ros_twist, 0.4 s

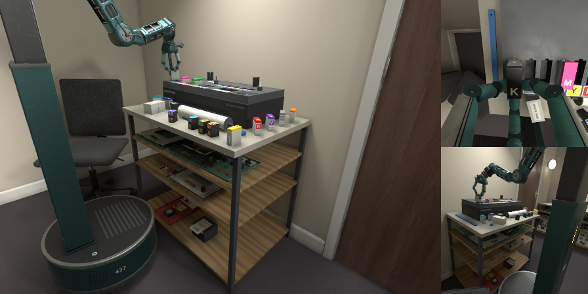R 546 164 999, 12 11 -99, -39 -91 -15, 22, tips 0 -20 152, 17 10 152, -16 9 151. Base. Camera -142 -1149 1107, 58 71 -38, 78 -63 2

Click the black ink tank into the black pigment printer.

twist: {linear: {x: -0.003, y: -0.003, z: -0.013}, angular: {x: -0.01, y: -0.02, z: 0.00}}
gripper: {position: 0.007}
thumb: {thumb_x: 0.003, thumb_y: 0.001, thumb_z: -0.003}
index: {index_x: 0.000, index_y: 0.000, index_z: 0.000}
middle: {middle_x: 0.000, middle_y: 0.000, middle_z: 0.002}
cmd_vel: {linear: {x: 0.000, y: 0.000}, angular: {z: 0.000}}
